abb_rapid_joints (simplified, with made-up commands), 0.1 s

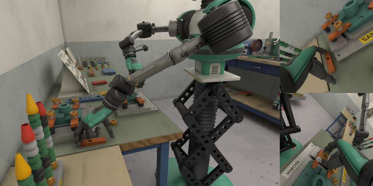R joints 91 28 -102 102 115 -52 -51, 355 56 133, 0 0 -100, -38 92 0, 23, tips 16 29 124, 24 66 125, 6 67 125, -10 43 56, -22 42 51. L joints 91 64 -120 97 40 -42 80, 523 354 22, 1 0 -100, -96 -27 -1, 96, tips 15 12 123, 24 -107 124, 6 -107 126, -10 -40 66, -21 -39 59. Torso joints 343. Base. Camera 389 890 381, -5 -94 -33, -100 5 -1
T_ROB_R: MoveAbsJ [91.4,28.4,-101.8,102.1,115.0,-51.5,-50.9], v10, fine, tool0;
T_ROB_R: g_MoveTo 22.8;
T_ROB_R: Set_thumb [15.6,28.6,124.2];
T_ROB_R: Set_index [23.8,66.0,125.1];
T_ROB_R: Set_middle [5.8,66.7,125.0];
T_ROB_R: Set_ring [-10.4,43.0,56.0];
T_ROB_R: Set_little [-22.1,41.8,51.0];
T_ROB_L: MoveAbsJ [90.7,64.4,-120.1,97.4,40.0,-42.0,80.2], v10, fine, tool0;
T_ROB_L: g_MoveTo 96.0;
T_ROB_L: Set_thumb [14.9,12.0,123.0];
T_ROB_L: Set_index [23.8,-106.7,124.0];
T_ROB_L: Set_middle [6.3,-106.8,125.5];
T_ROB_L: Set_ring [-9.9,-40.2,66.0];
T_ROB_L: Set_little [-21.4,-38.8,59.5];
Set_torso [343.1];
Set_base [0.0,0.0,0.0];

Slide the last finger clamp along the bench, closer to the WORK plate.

T_ROB_R: MoveAbsJ [89.6,26.6,-99.6,98.7,117.5,-56.9,-59.6], v150, fine, tool0;
T_ROB_R: g_MoveTo 8.2;
T_ROB_R: Set_thumb [16.8,39.3,121.3];
T_ROB_R: Set_index [23.0,60.5,124.2];
T_ROB_R: Set_middle [5.9,63.4,123.8];
T_ROB_R: Set_ring [-10.5,43.3,55.9];
T_ROB_R: Set_little [-21.4,41.0,51.3];
T_ROB_L: MoveAbsJ [93.9,67.0,-118.9,100.3,44.1,-44.6,75.2], v150, fine, tool0;
T_ROB_L: Set_thumb [15.0,9.1,124.2];
T_ROB_L: Set_index [23.9,-104.3,125.0];
T_ROB_L: Set_middle [6.3,-105.7,125.5];
T_ROB_L: Set_ring [-9.9,-40.3,66.2];
T_ROB_L: Set_little [-21.0,-39.1,59.1];
